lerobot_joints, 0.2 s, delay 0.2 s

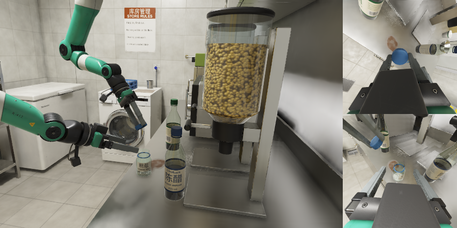R joints -50 -30 85 12 10 -11, 178 2 129, 60 67 -44, 75 -67 0, 80. L joints -19 -43 122 1 -43 66, 176 136 159, 55 -20 -81, 58 -61 55, 46. Torso joints 532. Base. Camera 431 -634 431, -16 95 -27, 98 18 3
{"right_j1.pos": -50.3, "right_j2.pos": -30.0, "right_j3.pos": 84.6, "right_j4.pos": 11.6, "right_j5.pos": 9.5, "right_j6.pos": -10.5, "right_grip.pos": 100, "left_j1.pos": -18.7, "left_j2.pos": -42.7, "left_j3.pos": 121.8, "left_j4.pos": 1.3, "left_j5.pos": -42.9, "left_j6.pos": 66.2, "left_grip.pos": 57, "t1.pos": 531.9, "forward.pos": 0.0, "left.pos": 0.0, "turn_left.pos": 0.0}

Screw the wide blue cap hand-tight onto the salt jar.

{"right_j1.pos": -50.1, "right_j2.pos": -30.8, "right_j3.pos": 86.7, "right_j4.pos": 11.7, "right_j5.pos": 8.2, "right_j6.pos": -10.9, "right_grip.pos": 100, "left_j1.pos": -18.8, "left_j2.pos": -43.1, "left_j3.pos": 123.4, "left_j4.pos": 1.2, "left_j5.pos": -44.1, "left_j6.pos": 66.3, "left_grip.pos": 45, "t1.pos": 518.5, "forward.pos": 0.1, "left.pos": 0.3, "turn_left.pos": 0.0}
